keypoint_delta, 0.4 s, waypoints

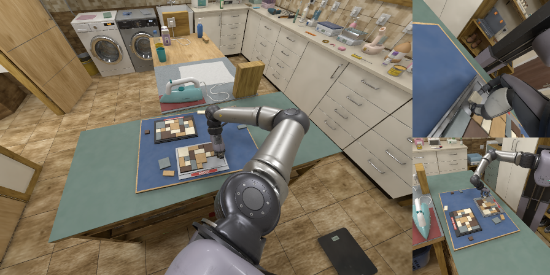R 62 596 362, 0 100 0, 22 0 -98, 11, tips 13 23 104, 13 56 104, 6 38 53, -8 36 47. Base. Head -57 52. Camera 636, 0 79 61, 100 0 0

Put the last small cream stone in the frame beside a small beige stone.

R500507500502500490497500511t500509498i501491498m500500500r500500500 B500500500
